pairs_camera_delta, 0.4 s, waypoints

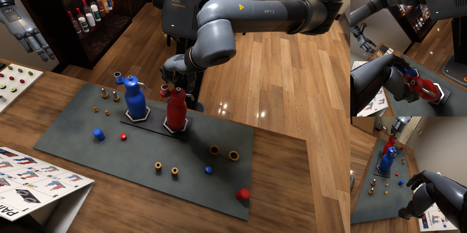R -460 -230 607, -4 56 83, 68 62 -39, 68, tips 17 4 123, 27 89 125, 6 89 124, -13 40 67. L 13 -109 576, -3 56 83, 78 53 -34, 66, tips 17 -5 124, 27 -88 125, 6 -88 125, -13 -40 66. Base. Camera 704, 4 -55 -83

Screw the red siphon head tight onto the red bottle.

R: position x=+0 y=+0 z=+0 rotation rx=-0.1 ry=+0.3 rz=+0.3 grip=-1 thumb thumb_x=-1 thumb_y=-1 thumb_z=+0 index index_x=+0 index_y=+0 index_z=+0 middle middle_x=+0 middle_y=+0 middle_z=+0 ring ring_x=+0 ring_y=+0 ring_z=+1 | L: position x=-2 y=+0 z=+0 rotation rx=+1.7 ry=-25.5 rz=-37.3 grip=+1 thumb thumb_x=+0 thumb_y=+0 thumb_z=+0 index index_x=+0 index_y=-1 index_z=+0 middle middle_x=+0 middle_y=+0 middle_z=+0 ring ring_x=+0 ring_y=-1 ring_z=+0 | base forward=+0 left=+0 turn_left=+0.0
